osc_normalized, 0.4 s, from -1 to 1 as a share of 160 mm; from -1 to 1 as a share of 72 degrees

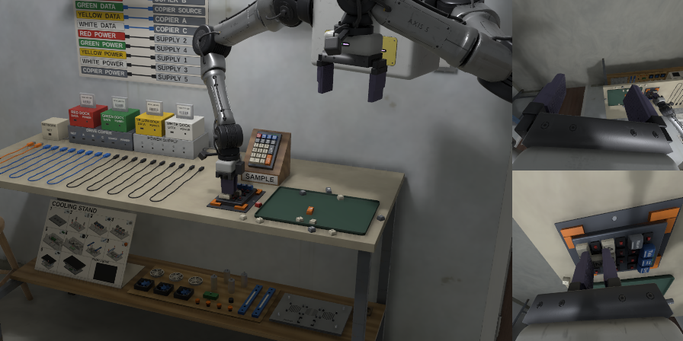R 124 -410 50, 0 0 -100, -95 -30 0, 18. L 523 225 538, 0 0 -100, 0 -100 0, 94. Base. Camera 1516 783 800, -74 -58 -35, -62 79 1

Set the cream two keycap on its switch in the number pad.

[0.010, 0.006, 0.008, 0.000, 0.000, 0.000, 0.30, 0.000, 0.000, 0.000, 0.000, 0.000, 0.000, -1.00, 0.000, 0.000, 0.000]
